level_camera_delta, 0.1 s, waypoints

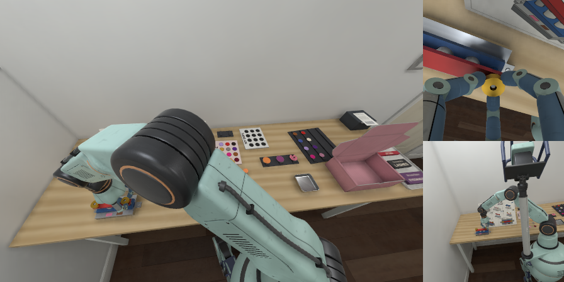R -348 584 182, -1 100 0, 100 1 -5, 23, tips 0 -20 146, 17 9 146, -17 9 146. Base. Camera 659, 0 77 64, 100 0 0

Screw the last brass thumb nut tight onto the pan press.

R500499499500493500486t500500500i499500500m501499499 B500500500
